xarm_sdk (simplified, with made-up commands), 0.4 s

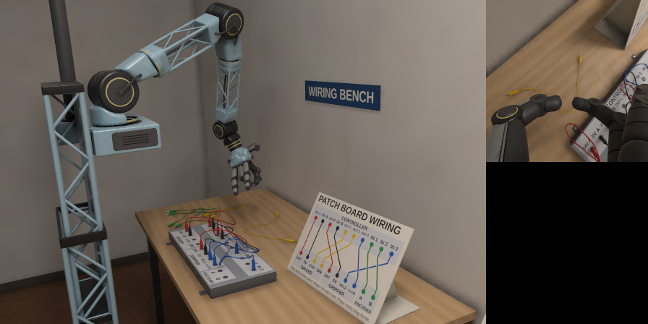R 625 146 211, 28 -40 -87, -77 -63 4, 16, tips 0 -21 158, 30 122 159, 0 19 160, -30 125 157. Base. Camera -148 -1488 765, 39 89 -24, 91 -41 -5
arm.set_servo_cartesian([625.3, 146.0, 211.2, 177.4, -29.3, -49.3])
arm.set_gripper_position(92)
arm.move_thumb(0.0, -21.0, 157.7)
arm.move_index(30.3, 122.0, 159.4)
arm.move_middle(0.0, 18.7, 159.9)
arm.move_ring(-30.3, 124.6, 156.7)
base.move(0.0, 0.0, 0.0)

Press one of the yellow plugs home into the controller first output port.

arm.set_servo_cartesian([655.3, 43.1, 162.3, 172.5, -39.6, -45.6])
arm.set_gripper_position(91)
arm.move_thumb(0.0, -20.9, 157.8)
arm.move_index(30.3, 125.1, 156.5)
arm.move_middle(0.0, 18.6, 160.0)
base.move(0.1, 0.0, 0.0)
